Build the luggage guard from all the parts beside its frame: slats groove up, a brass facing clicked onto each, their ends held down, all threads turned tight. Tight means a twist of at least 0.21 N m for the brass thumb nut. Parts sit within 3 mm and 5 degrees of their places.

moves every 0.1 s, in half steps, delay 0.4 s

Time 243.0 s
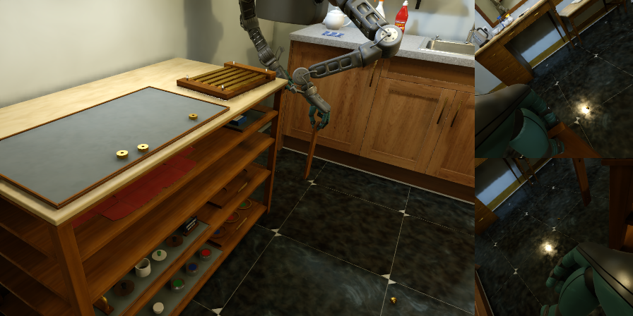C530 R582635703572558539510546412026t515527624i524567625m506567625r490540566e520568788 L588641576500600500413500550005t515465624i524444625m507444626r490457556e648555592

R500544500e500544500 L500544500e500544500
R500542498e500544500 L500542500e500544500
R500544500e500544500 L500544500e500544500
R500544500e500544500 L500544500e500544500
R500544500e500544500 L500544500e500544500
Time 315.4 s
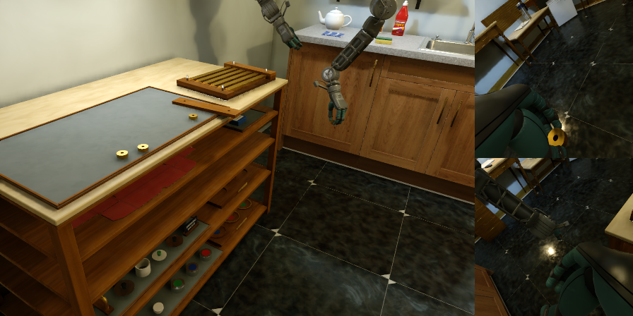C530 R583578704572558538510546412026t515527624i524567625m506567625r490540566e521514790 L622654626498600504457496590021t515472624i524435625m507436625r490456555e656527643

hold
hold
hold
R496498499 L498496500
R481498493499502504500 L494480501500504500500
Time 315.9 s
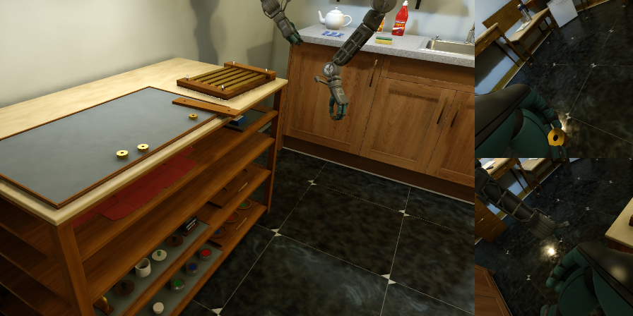C530 R583574704572558538510546412026t515527624i524567625m506567625r490540566e521507790 L622649627498600504457496590021t515472624i524435625m507436625r490456555e654520643

R459498484497506509500 L490458502500508500500
R434498476496508515500 L486430502498514500500
R414498467497510519500 L480406503498516500500
R405498462495512523500 L476394504498518500500
R403498462495512523500 L476392502498520500500e542442457
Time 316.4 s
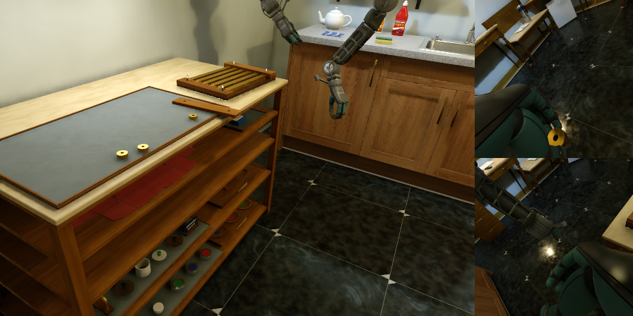C530 R580573703571559537508546411026t515527624i524567625m506567625r490540566e521507790 L621646627498600504458496591021t515472624i524435625m507436625r490456555e655519643

R403498464495512523500 L476392504498522500500
R403498462495512523500 L476392502498520500500
R405498464495512521500 L476392504498520500500
R405496464495512521500 L474394504498520500500
R405498464495512523500e494516487 L464398506498524500500
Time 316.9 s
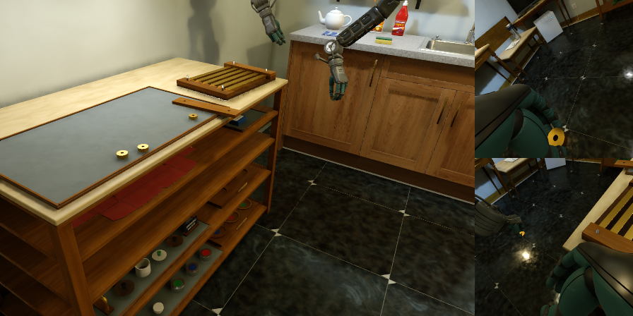C530 R557573695563572528492543410026t515527624i524567625m506567625r490540566e517507790 L616621628499600502473498596021t515472624i524435625m507436625r490456555e667507636

R405498462495512523500e495520483 L453404509498528500500t502482495i498511497m500507498
R405498464495512523500 L433422514500532500500
R403498464495512523500 L412444520500534500500
R403498464495512521500 L398468522500536500500e478546514
R403498464495512521500 L395488525502536500500e469562519
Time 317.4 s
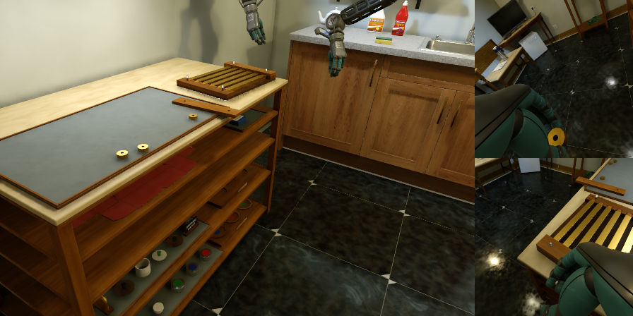C530 R532574685550585519474535410026t515527624i524567625m506567625r490540566e513511788 L609594629499600501493499600021t515472624i524435625m507436625r490456555e674492625

R405498462495512523500 L390498523502536500500e461568522
R405500462495512523500 L391502525502536500500
R405500464495512523500 L391502525502536500500
R405500464495512523500 L393504525502536500500
R405498464495512523500 L393502525502536500500
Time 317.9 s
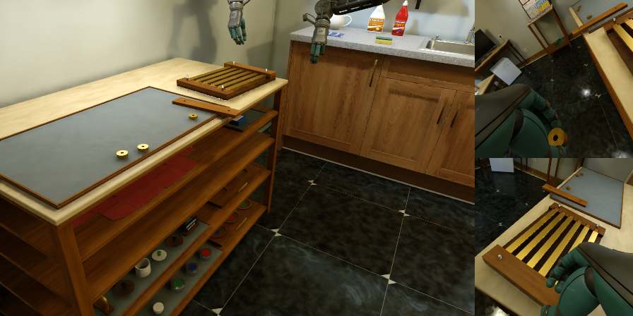C530 R507574675534593511459525412026t515527624i524567625m506567625r490540566e509516782 L585584634501600501523499597021t515472624i524435625m507435626r490456555e670498626

R405498462495512521500 L393504525502536500500e432558503
R405500462495512521500 L393502525502536502500e425554498
R409500464495512521500 L398504522502534502500e427546497
R427500471497510519500 L424512518502524500500e441532499
R446500480496506515500 L455520511502516500500
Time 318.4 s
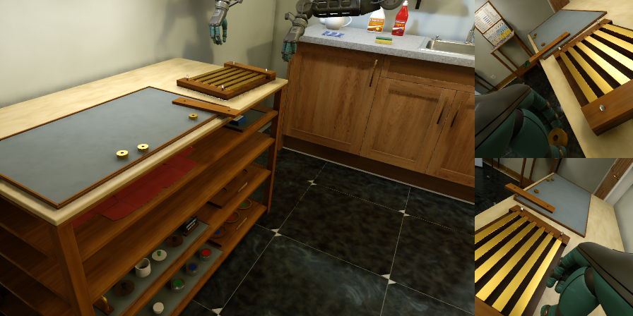C530 R481574665516599504446512417026t515527624i524567625m506567625r490540566e504523773 L557585641503600502553497585021t515472624i524435625m507435626r490456555e656516632

R472500488 L483516505
hold
L500500502
hold
L500500500
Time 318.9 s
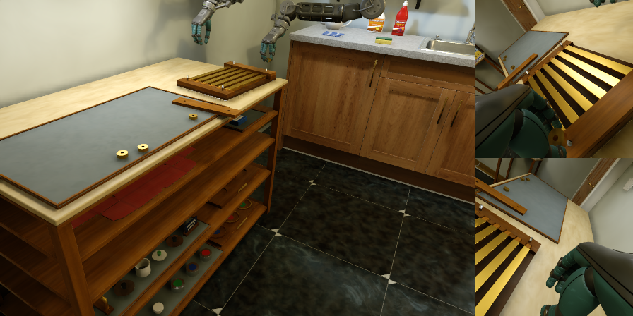C530 R462574657501600500438500421026t515527624i524567625m506567625r490540566e500527764 L537588645504600502571496571021t515472624i524435625m507435626r490456555e640526631

hold
L499508496498500500500
L497518492494500501500
L497528492492500501500
L497530494
L497528496498500500500
L498522498
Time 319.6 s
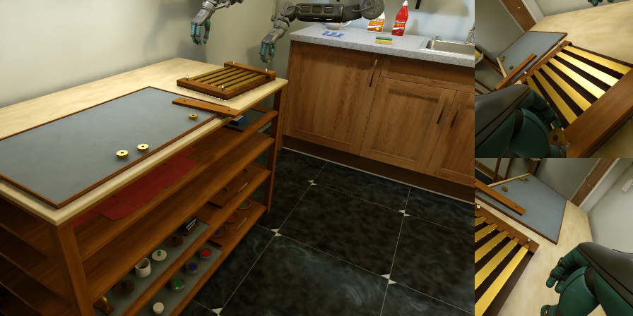C530 R461574657500600500438500421026t515527624i524567625m506567625r490540566e499527764 L537589645503600502571496571021t515472624i524435625m507435626r490456555e640527631

L500514500
L502512500
hold
L500504500
hold
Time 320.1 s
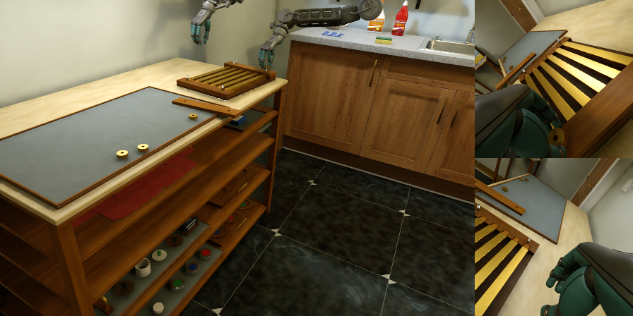C530 R461574657500600500438500421026t515527624i524567625m506567625r490540566e499527764 L536595643503600498571499571021t515472624i524435625m507436626r490456555e638528633

hold
Lt503486497i499508498m500506498
Lt501495499i500503499m500502499
Lt500501500i500499500m500499500
Lt500503500i500497500m500497500
Lt500504500i500495500m500495500
Lt500516500i500483500m500482500r500502504
Lt500518499i500481500m500479499r500501505
Li500487500m499486500r500501505
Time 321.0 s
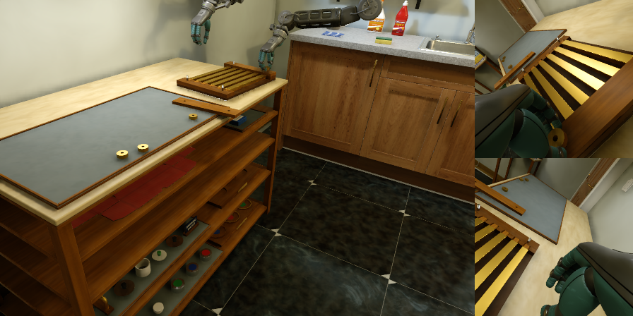C530 R461574657500600500438500421026t515527624i524567625m506567625r490540566e499527764 L536597643503600498571499571024t515474625i524434625m507435626r490456555e638528633

Lt500506500r500501505
Lr500501505
Lr500501504
Lr500501502
L500496500r500501501
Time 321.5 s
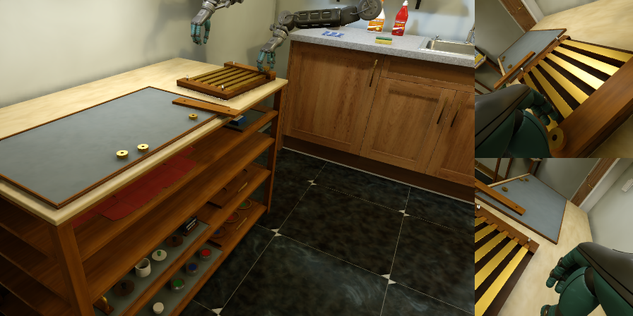C530 R461574657500600500438500421026t515527624i524567625m506567625r490540566e499527764 L537597644503600499571499571063t515492624i524414625m506414625r490458561e638528633

L500480500
L500464500
L500454500
L500456498
L500470498
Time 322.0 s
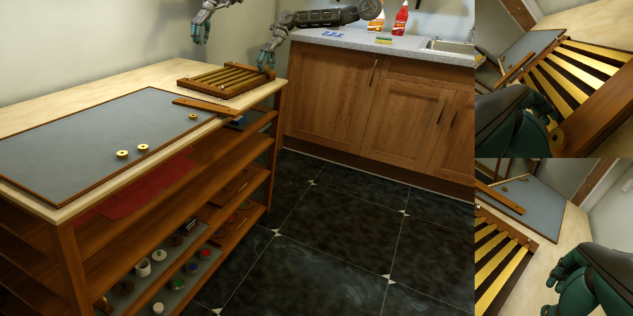C530 R461574657500600500438500421026t515527624i524567625m506567625r490540566e499527764 L537597644503600499571499571064t514493625i524414626m506413626r490460566e638528633

hold
hold
hold
B502501500
B508502500
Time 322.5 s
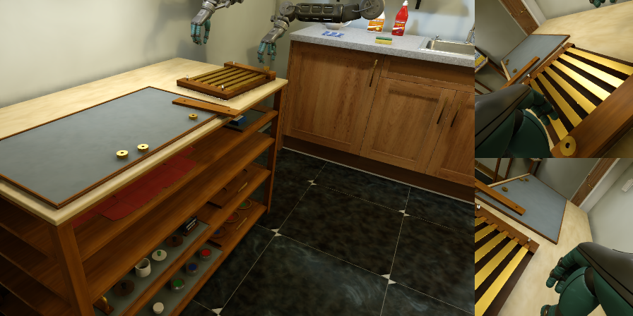C530 R461574657500600500438500421026t515527624i524567625m506567625r490540566e499527764 L537587643503600499571499571064t514493625i524414626m506413626r490460566e640527632

R500500498500502500500 B517502500
B528503500
B537505500
B545507501
B552508501
B559508501
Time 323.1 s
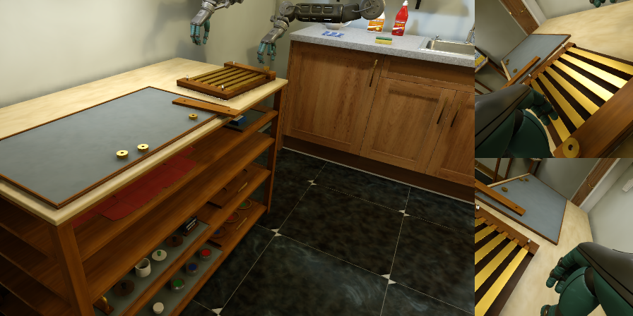C530 R460574655500600500438500422026t515527624i524567625m506567625r490540566e498528761 L536587641503600499571499571064t514493625i524414626m506413626r490460566e638527629

L498500498 B564508500
B567509500
B570510501
B572510501
B572510501
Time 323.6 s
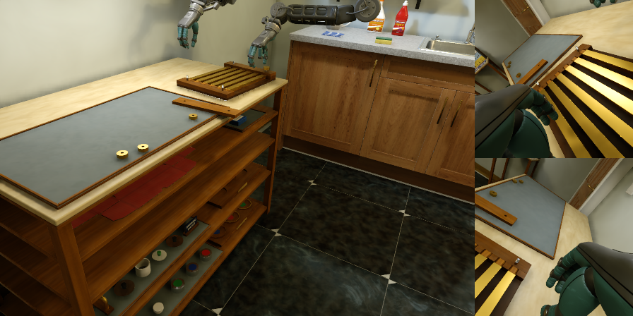C530 R448574633500600500438500422026t515527624i524567625m506567625r490540566e486528740 L523587620503600499571499571064t514493625i524414626m506413626r490460566e626527609

B571510500
B568510501
B564509501
B559508501
B553507500
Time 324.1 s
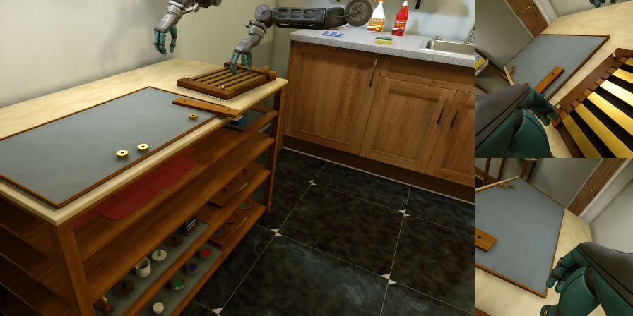C530 R429574601500600500438500422026t515527624i524567625m506567625r490540566e467528708 L504587588503600498570499571064t514493625i524414626m506413626r490460566e607527577

B546506500
B538505500
B529504500
B520503500
B511501500
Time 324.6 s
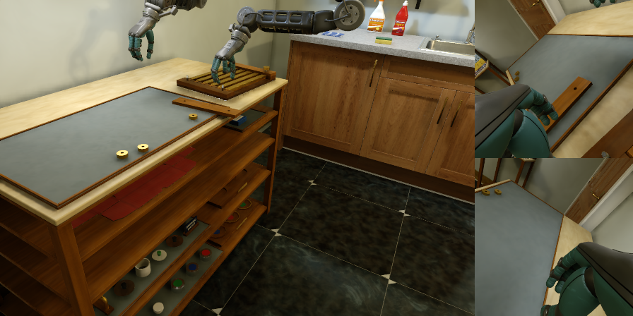C530 R413574573500600500438500421026t515527624i524567625m506567625r490540566e450528680 L488587559503600498570499571064t514493625i524414626m506413626r490460566e591527549

hold
hold
hold
hold
hold
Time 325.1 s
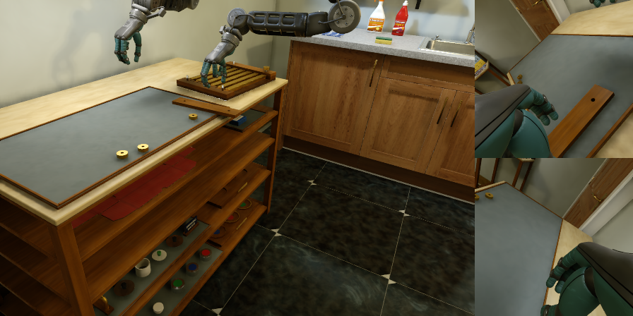C530 R406574560500600500438500421026t515527624i524567625m506567625r490540566e443528668 L481587547503600498570499571064t514493625i524414626m506413626r490460566e584527537

hold
L500500498
L493506491500492500500
L482514478500484500500
L470524462500472500500
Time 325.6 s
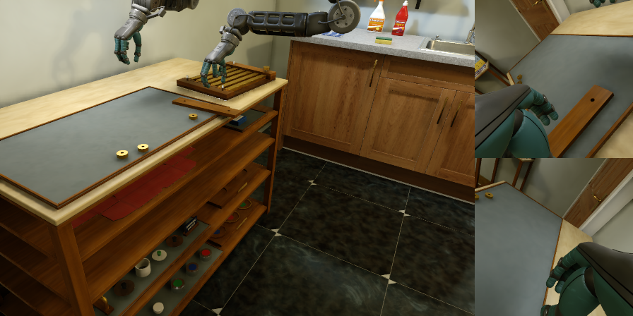C530 R406574561500600500438500421026t515527624i524567625m506567625r490540566e443528668 L481587548503600499570499571064t514493625i524414626m506413626r490460566e584527537

L462532451500464500500
L467530459500468502500
L480524473500478500500
L492514487
hold
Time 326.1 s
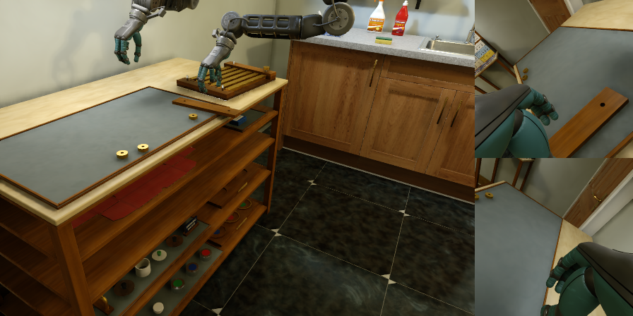C530 R406574561500600500438500421026t515527624i524567625m506567625r490540566e443528668 L477591542503600499559499581064t514493625i524414626m506413626r490460566e580529540

hold
hold
hold
hold
hold
hold
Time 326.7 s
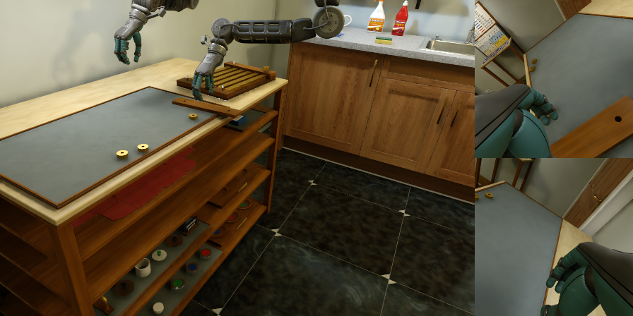C530 R406574561500600500438500421026t515527624i524567625m506567625r490540566e443528668 L473595537503600500548499588064t515493625i524414626m506413626r490460566e573532543

L500500502
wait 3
L500516498
L502532498
L502544498498498502500e493502497
L502544500
L502536500
L500524500
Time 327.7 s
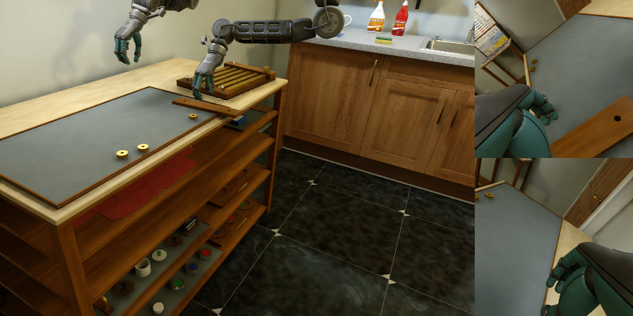C530 R406574561500600500438500421026t515527624i524567625m506567625r490540566e443528668 L473596537503600500548499588064t515493625i524414626m506413626r490460566e573532543

L500512500
L500504500
hold
hold
hold
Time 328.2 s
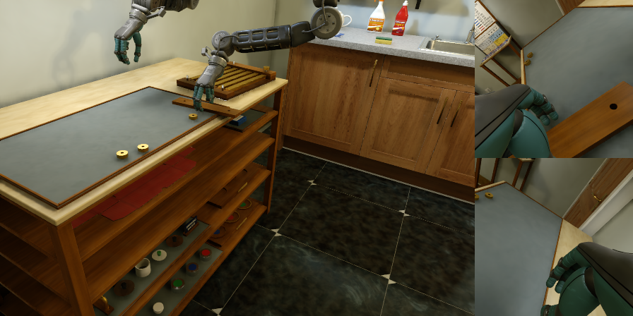C530 R406574561500600500438500421026t515527624i524567625m506567625r490540566e443528668 L473606537502600499547500588064t514493625i524414626m506413626r490460566e571533544

Lt500496500i500505500m500505500
hold
Li500505500m500505500
Lt500497500i500505500m500506500
Lt500502500i500505500m500506500
Li500505500m500506500
Li500505500m500506500
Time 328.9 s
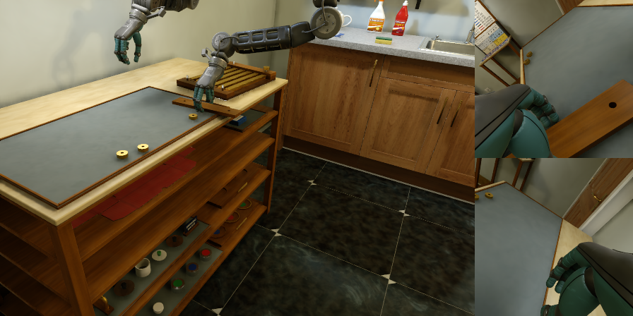C530 R406574561500600500438500421026t515527624i524567625m506567625r490540566e443528668 L473606537502600499547500588057t515491625i524419626m506418626r490460566e571533544

Li500506500m500506500
Li500506500m500506500
Li500503500m500500499
Lt501491499i499503499m500504498r500500499
Lt501481498i499506498m500507497r500500497
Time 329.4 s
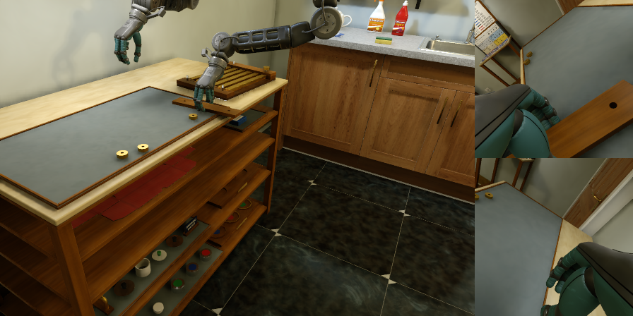C530 R406574561500600500438500421026t515527624i524567625m506567625r490540566e443528668 L473606537502600499547500588051t514492625i524426626m506426626r490460566e571533544

L500498500t502476497i499509497m500511496
L498486500t501478498i499510498r500500497
L498468500t501476497i499513497m500513496r500500497
L497442509
L497422521500502500500r500500497
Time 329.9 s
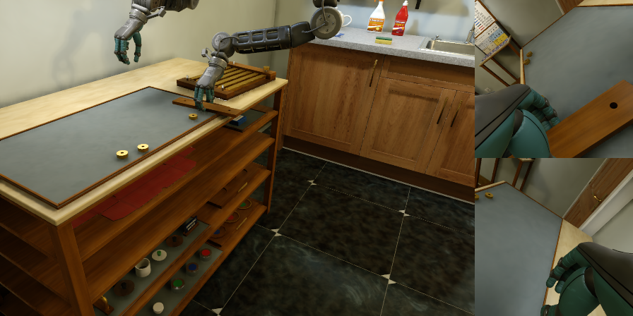C530 R406574561500600500438500421026t515527624i524567625m506567625r490540566e443528668 L473606537502600499547500588047t515491624i524429625m506429625r490460564e571533544

L492434556500506500500e500502514
L489460587500508500500i498512498r500499497e488506530
L487482609500510500500e483510545
L487492613500510500500e480508552
L487498613500510502500r500499499e476508552
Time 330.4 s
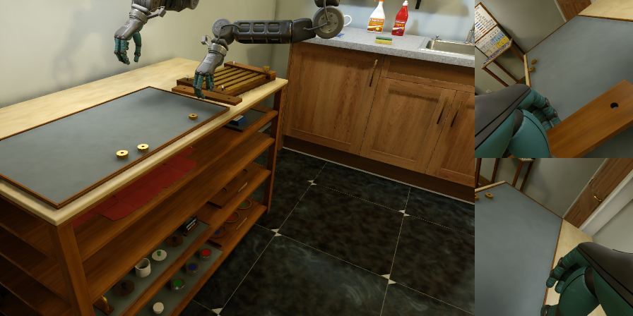C530 R406574561500600500438500421026t515527624i524567625m506567625r490540566e443528668 L472593540501600499548500588046t515491624i524429625m507429625r490460560e573532544

L485498612500508502500e474506553
L485500612500508502500
L486502607500510502500r500499499
L490510580
L495518547502504500500
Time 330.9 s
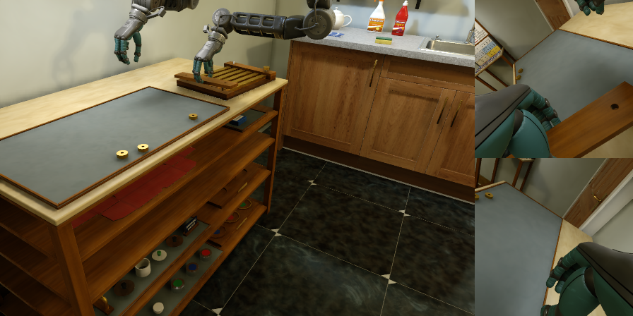C530 R406574561500600500438500421026t515527624i524567625m506567625r490540566e443528668 L469590568501600499556501583046t515491624i524430626m507429625r490458557e569534555

L497516521502502500500
hold
hold
hold
L503506495501498504500
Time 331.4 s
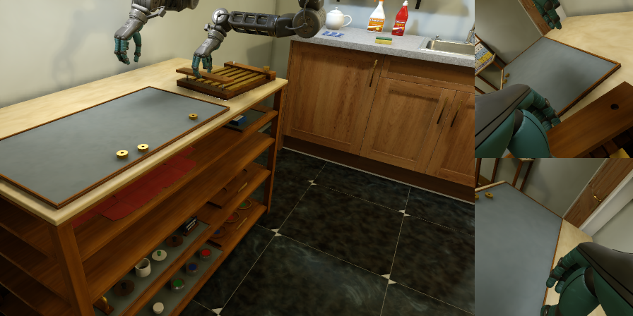C530 R406574561500600500438500421026t515527624i524567625m506567625r490540566e443528668 L467593588500600499560501580046t515491624i524430626m507429625r490457556e563535566

L507512495501496506500
L507514495503496506500
L502512498
L500510500
L500508500
hold
